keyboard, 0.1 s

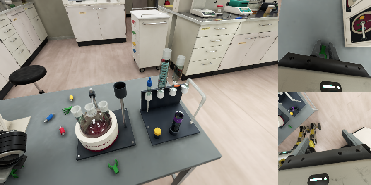R 436 -41 99, 0 100 0, 99 0 -14, 110. L -472 493 135, -61 79 -8, -13 0 99, 26. Base. Head 8 42. Camera 516, 0 67 74, 100 0 0

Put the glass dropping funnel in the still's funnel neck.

L> d1 r8 w2
